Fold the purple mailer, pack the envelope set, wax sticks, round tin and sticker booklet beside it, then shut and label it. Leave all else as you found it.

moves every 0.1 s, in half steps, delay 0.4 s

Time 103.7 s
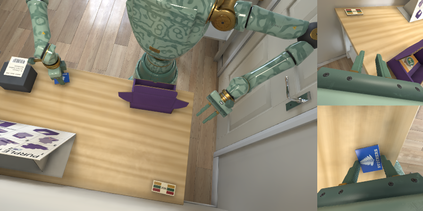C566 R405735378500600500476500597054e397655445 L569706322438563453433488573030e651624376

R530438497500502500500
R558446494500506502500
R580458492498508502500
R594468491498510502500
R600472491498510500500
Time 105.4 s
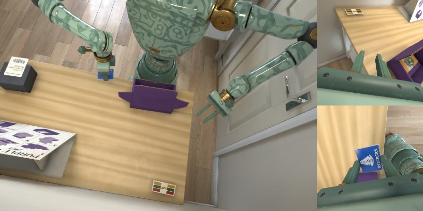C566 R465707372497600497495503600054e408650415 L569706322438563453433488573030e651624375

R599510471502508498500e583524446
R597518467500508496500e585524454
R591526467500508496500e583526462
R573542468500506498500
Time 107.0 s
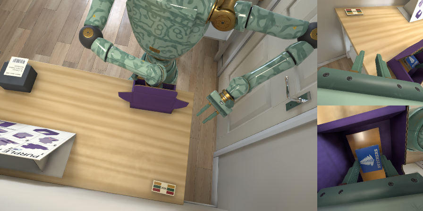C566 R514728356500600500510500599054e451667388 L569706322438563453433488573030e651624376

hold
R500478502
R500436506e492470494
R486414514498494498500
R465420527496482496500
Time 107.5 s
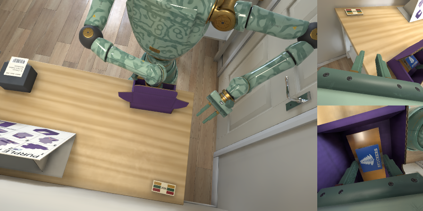C566 R515728356500600500511500599065e451667388 L569706322438563453433488573030e651624376

R435438536494468494500
R409460541490454492500
R393474541486448492500
R389480541484446494500e382484589
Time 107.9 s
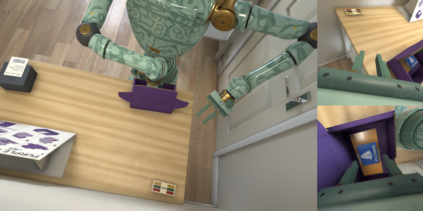C566 R514717357500600499509501600065e448661388 L570706322437563453433488573030e651624376

R385482537482446496500e391486603
R385486533480446499500
R383490531476448501500
R381492529474448505500
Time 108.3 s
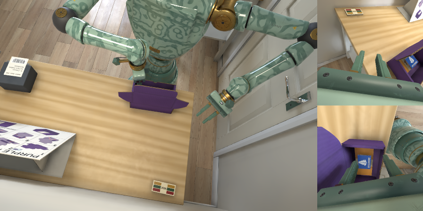C566 R496707365507599492479509597065e426654398 L569706322437563453433488573030e651624376

R381496527470450509500
R383498523466452511500
R383502521462454517500
R381504523459456521500
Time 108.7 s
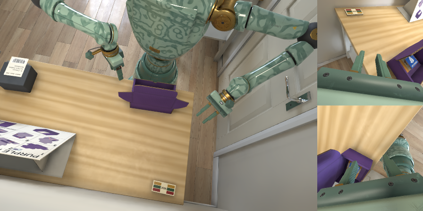C566 R475704371513598482447522582065e404650423 L569706322437563453433488573030e651624376

R387506525457460525500
R395508527453464531500
R407506533447472535500
R423500540445482536500
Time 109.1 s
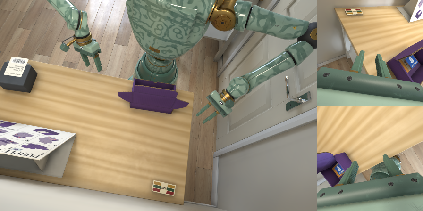C566 R446703377517591462417534545065e394648456 L569706322437563453433488573030e651624376

R451498537457490527500
R483498520478494515500
hold
hold
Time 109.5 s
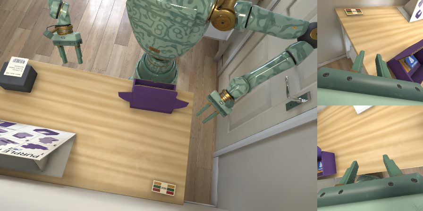C566 R423705383512576436403523510065e398644485 L569706322437563453433488573030e651624376

hold
R500498500 L491506478476514497488
L481514453454526493500
L476518443446528487500
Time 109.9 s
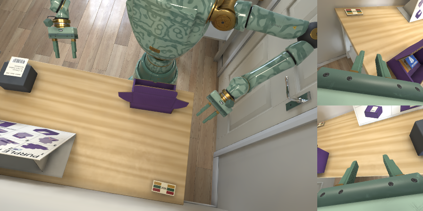C566 R417705388507563422401512501065e403641496 L569706322437563453433488573030e651624376

L477516447447526481500
L479512455453522477500
L483510460461518477500
L485512462463516475500
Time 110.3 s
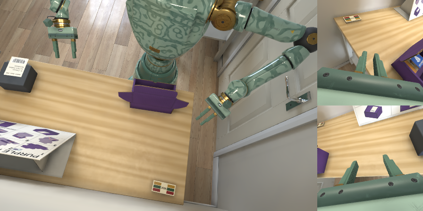C566 R417705388507563422401512501065e403641496 L567708317434556450441503581018e652633375

L479512457461520467500
L473514451457522459500
L471512449459522455500
L473512449461522453500
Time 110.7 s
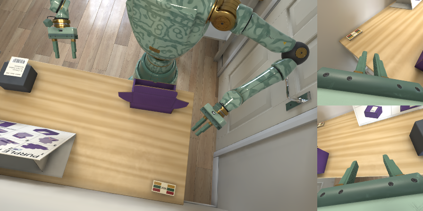C566 R417705388507563422401512501065e403641496 L563711306433548444459539582018e652649374

L475510447463522449500
L473512447465520449500
L471510449469522447500
L471510449472522445500
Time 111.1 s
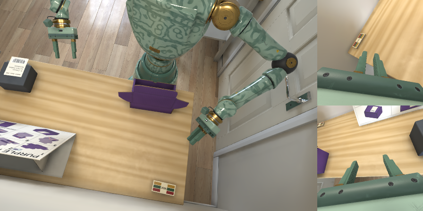C566 R417705388507563422401512501065e403641496 L558715296437549440486570570018e646659368

L471508447474522445500
L471508447476522445500
L471508447478524445500
L469508447482524442500
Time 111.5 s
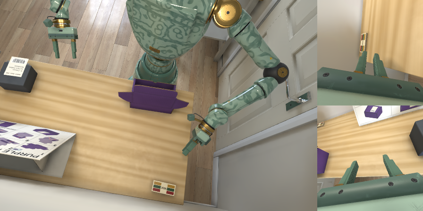C566 R417705388507563422401512501065e403641496 L551718284446555436527583549018e637663358

L467506447484524442500
L465506447486524442500
L466506445488524442500
L464506445492526442500
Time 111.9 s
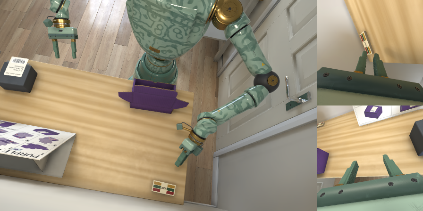C566 R417705388507563422401512501065e403641496 L545720273460564434567570527018e624663347

L464508445494526440500
L467506451497524446500
L481502471499514468500
L496500492
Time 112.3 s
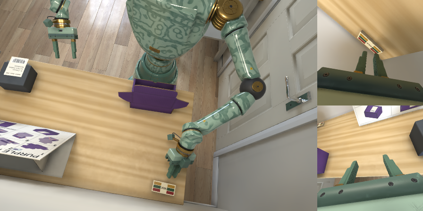C566 R417705388507563422401512501065e403641496 L538722260477571433593536506018e606660338

hold
hold
hold
hold
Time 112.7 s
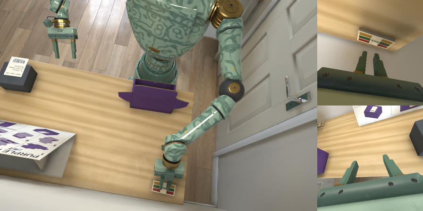C566 R417705388507563422401512501065e403641496 L531723250493575435599500489018e585659334

L500500500
L498500500
L498500500
hold
